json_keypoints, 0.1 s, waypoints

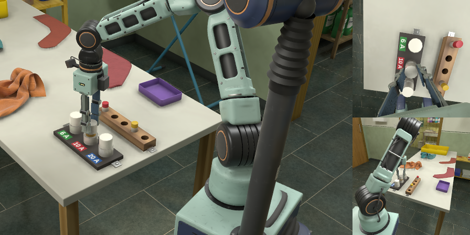R 514 -4 83, 1 0 -100, 20 -98 0, 38. Base. Camera -319 921 897, 43 -73 -53, -83 -55 8
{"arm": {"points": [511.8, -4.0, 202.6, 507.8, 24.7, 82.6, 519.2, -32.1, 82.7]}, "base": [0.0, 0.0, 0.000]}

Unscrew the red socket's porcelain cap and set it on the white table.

{"arm": {"points": [512.0, -4.1, 212.6, 509.2, 20.2, 92.7, 517.8, -27.6, 92.6]}, "base": [0.1, -0.3, 0.000]}
